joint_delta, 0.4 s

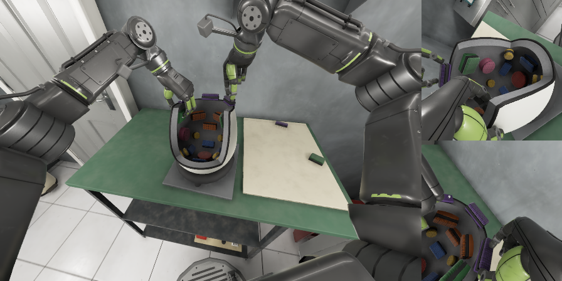R joints 118 41 -88 92 86 -93 55, 521 -192 297, -12 1 -99, 99 -9 -12, 24, tips 15 19 124, 15 73 125, 6 44 74, -10 40 66, -21 39 59. L joints 101 6 -72 52 108 -93 -73, 546 -25 242, 28 6 -96, 49 85 19, 26, tips 13 -21 124, 20 -62 124, 5 -62 124, -10 -43 56, -22 -42 51. Torso joints 430. Base. Camera 106 -22 500, 71 -18 -68, -24 -97 0

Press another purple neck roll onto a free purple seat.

R501452497418502482490481t500509499i500493499m500500499r500500499l501500500 L499501501503501502497485t506446473i499523490m499524486r500501500l501501501 B500500500
